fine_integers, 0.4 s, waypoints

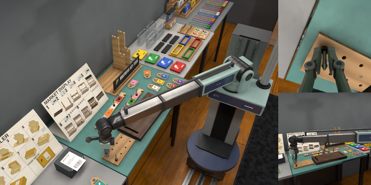R 799 -478 842, 0 0 -100, -86 -50 0, 13. Base. Camera 1497 107 2148, -64 -35 -68, -48 87 0
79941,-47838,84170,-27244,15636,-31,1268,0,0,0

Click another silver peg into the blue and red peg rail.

79897,-47861,85067,-27243,15636,-36,3,-12,0,0
